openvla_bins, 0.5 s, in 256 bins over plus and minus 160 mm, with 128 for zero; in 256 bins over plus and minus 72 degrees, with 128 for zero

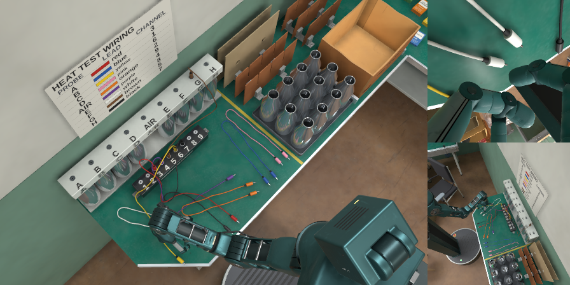R -95 336 1447, 53 41 74, 83 -8 -55, 31, tips 0 28 108, 18 11 137, -19 11 136. Base. Camera 1505, 1 -39 -92

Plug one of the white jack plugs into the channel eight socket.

128 135 148 128 128 127 55 128 128 128 128 128 128 128 128 128 128 128 128
